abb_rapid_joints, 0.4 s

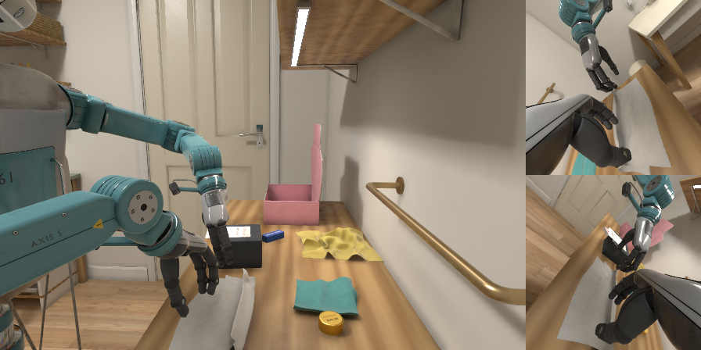R joints 61 38 -65 108 61 -57 -14, 491 -75 80, 16 -1 -99, 31 95 4, 47, tips 15 16 124, 21 77 125, 4 78 125. L joints 78 43 -87 106 67 -43 -7, 502 89 81, 16 1 -99, -34 94 -4, 47, tips 15 -16 125, 21 -78 126, 4 -78 125. Torso joints 260. Base. Camera 637 -543 378, -7 98 -19, 100 7 0
T_ROB_R: MoveAbsJ [60.9,38.4,-65.2,107.8,61.2,-57.0,-13.6], vmax, fine, tool0;
T_ROB_R: g_MoveTo 46.9;
T_ROB_R: Set_thumb [15.1,15.6,124.0];
T_ROB_R: Set_index [21.4,77.3,125.0];
T_ROB_R: Set_middle [3.9,77.7,125.2];
T_ROB_L: MoveAbsJ [78.1,43.0,-86.7,106.4,67.0,-43.4,-6.6], vmax, fine, tool0;
T_ROB_L: g_MoveTo 46.9;
T_ROB_L: Set_thumb [14.9,-16.1,124.8];
T_ROB_L: Set_index [21.0,-77.9,125.6];
T_ROB_L: Set_middle [4.1,-78.1,125.4];
Set_torso [259.9];
Set_base [0.0,0.0,0.0];

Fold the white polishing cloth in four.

T_ROB_R: MoveAbsJ [59.3,40.1,-67.7,107.6,68.5,-53.3,-31.0], vmax, fine, tool0;
T_ROB_R: g_MoveTo 46.6;
T_ROB_R: Set_thumb [15.3,16.3,123.9];
T_ROB_R: Set_index [21.3,77.4,125.0];
T_ROB_R: Set_middle [4.0,77.3,125.1];
T_ROB_L: MoveAbsJ [76.5,44.2,-89.2,105.4,77.6,-39.3,-29.1], vmax, fine, tool0;
T_ROB_L: g_MoveTo 47.2;
T_ROB_L: Set_thumb [15.0,-15.8,124.8];
T_ROB_L: Set_index [21.0,-78.2,125.5];
T_ROB_L: Set_middle [4.1,-78.2,125.4];
Set_base [-0.1,0.0,0.0];
